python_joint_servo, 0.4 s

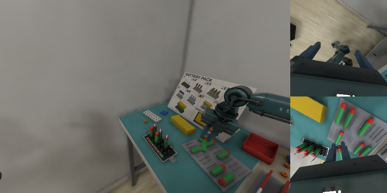R joints 100 39 -98 91 -77 76 64, 520 -141 98, 8 23 -97, -23 -94 -24, 17. L joints 82 135 -66 135 -73 99 -118, 141 469 140, 0 0 -100, 87 -50 0, 110. Torso joints 285. Base. Head 14 25. Camera 119 22 446, 88 22 -42, 24 -97 0
right.servo_j([1.752, 0.686, -1.703, 1.589, -1.351, 1.320, 1.123])
right.gripper.move(0.017)
left.servo_j([1.439, 2.359, -1.154, 2.353, -1.274, 1.734, -2.057])
left.gripper.move(0.110)
torso.move(0.285)
base.move(0.000, 0.000, 0.000)
head.move(0.245, 0.433)

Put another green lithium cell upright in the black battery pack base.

right.servo_j([1.733, 0.717, -1.638, 1.622, -1.311, 1.239, 0.652])
right.gripper.move(0.009)
left.servo_j([1.439, 2.359, -1.151, 2.353, -1.272, 1.736, -2.057])
